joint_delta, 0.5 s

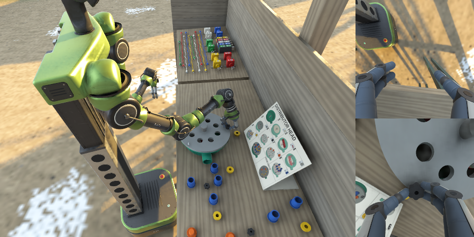R joints -24 33 65 -36 -92 -100, 643 -27 946, -3 7 -100, -51 85 7, 21, tips 0 -18 143, 12 20 146, -12 20 146. L joints 50 -18 124 -18 -71 -153, 264 491 927, 0 0 -100, 22 98 0, 79, tips 0 49 145, 12 -47 147, -12 -48 147. Torso joints 716. Base. Camera 182 -748 1888, 13 68 -72, 96 -26 -7

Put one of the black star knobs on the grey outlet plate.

R499501497500502502508t500496500i500505501m500505501 L500500500500500500501t500500500i500500500m500500500 B500500500
